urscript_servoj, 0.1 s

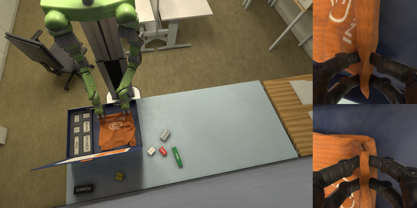R joints -14 -31 29 92 150 85 -10, 410 -138 82, 34 0 -94, -94 -1 -34, 3, tips 19 -10 144, 18 9 144, -18 10 144, -18 -9 144. L joints -27 -31 36 84 15 -86 54, 408 74 84, 34 0 -94, -94 -1 -34, 4, tips 17 10 144, 18 -10 144, -18 -9 144, -18 10 144. Torso joints 839. Base. Camera 987 193 1459, -41 10 -91, 18 98 2
servoj([-0.2423, -0.5357, 0.5071, 1.6104, 2.6257, 1.4773, -0.1765]) # right
rq_move(248) # right
set_thumb([0.019, -0.010, 0.144]) # right
set_index([0.018, 0.009, 0.144]) # right
set_middle([-0.018, 0.010, 0.144]) # right
set_ring([-0.018, -0.009, 0.144]) # right
servoj([-0.4722, -0.5382, 0.6347, 1.4724, 0.2699, -1.4945, 0.9373]) # left
rq_move(247) # left
set_thumb([0.017, 0.010, 0.144]) # left
set_index([0.018, -0.010, 0.144]) # left
set_middle([-0.018, -0.009, 0.144]) # left
set_ring([-0.018, 0.010, 0.144]) # left
set_torso([0.839])
set_base([0.000, 0.000, 0.0000])

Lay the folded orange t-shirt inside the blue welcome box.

servoj([-0.2468, -0.5523, 0.4828, 1.6011, 2.6467, 1.4519, -0.1699]) # right
rq_move(255) # right
set_thumb([0.018, 0.012, 0.131]) # right
set_index([0.018, -0.025, 0.122]) # right
set_middle([-0.018, -0.025, 0.121]) # right
set_ring([-0.018, 0.025, 0.122]) # right
servoj([-0.4920, -0.5505, 0.6158, 1.4559, 0.2684, -1.4762, 0.9537]) # left
rq_move(255) # left
set_thumb([0.018, -0.015, 0.130]) # left
set_index([0.018, 0.024, 0.122]) # left
set_middle([-0.018, 0.024, 0.121]) # left
set_ring([-0.018, -0.025, 0.122]) # left
